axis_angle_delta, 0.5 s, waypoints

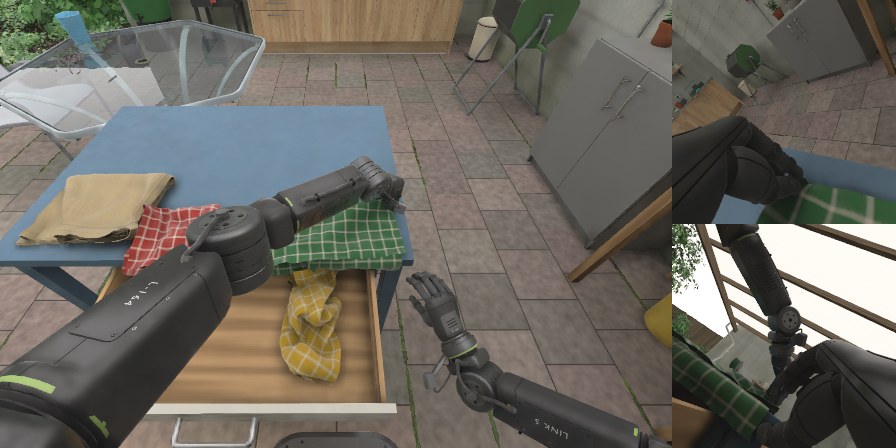R 423 -163 796, 83 39 -40, 37 17 91, 40, tips 13 13 104, 17 66 105, 3 66 105, -10 66 103, -23 68 92. L 650 -142 821, 11 -8 -99, -79 59 -14, 0, tips 12 -33 105, 21 -40 105, 3 -41 106, -10 -39 102, -23 -40 92. Base. Head 0 50. Camera 130 -2 1363, 64 0 -77, 0 -100 0

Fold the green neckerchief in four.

right position: 0.0 0.0 0.0; gripper: 4.1; thumb: 0.0 0.0 0.0; index: 0.0 0.0 0.0; middle: 0.0 0.0 0.0; ring: 0.0 0.0 0.0; little: 0.0 0.0 0.0
left position: 2.5 -0.2 -0.3; rotation: -0.61 -0.79 0.00 13.9; thumb: 0.1 -1.8 -0.7; index: -0.5 0.9 -0.4; middle: 0.1 0.6 -0.3; ring: 0.0 0.0 0.0; little: 0.0 0.0 0.0
head: -0.2 0.0
